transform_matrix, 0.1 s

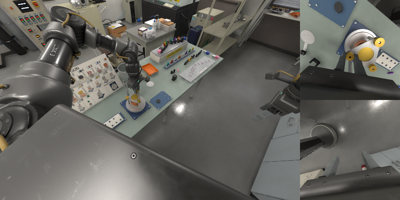R 479 -309 1182, 0 0 -100, 88 -48 0, 69. L 498 309 997, 0 0 -100, -100 10 0, 23. Base. Camera 115 30 1554, 51 23 -82, 41 -91 0
right matrix: 0.484 0.875 0.000 0.479 0.875 -0.484 0.000 -0.309 0.000 0.000 -1.000 1.182; gripper: 0.069
left matrix: -0.096 -0.995 0.003 0.498 -0.995 0.096 0.000 0.309 0.000 -0.003 -1.000 0.997; gripper: 0.023
base: 0.000 0.000 0.000

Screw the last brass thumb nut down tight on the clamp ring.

right matrix: 0.484 0.875 -0.001 0.479 0.875 -0.484 0.000 -0.310 -0.001 -0.001 -1.000 1.181
left matrix: -0.470 -0.883 0.002 0.499 -0.883 0.470 -0.002 0.308 0.000 -0.003 -1.000 0.996; gripper: 0.012
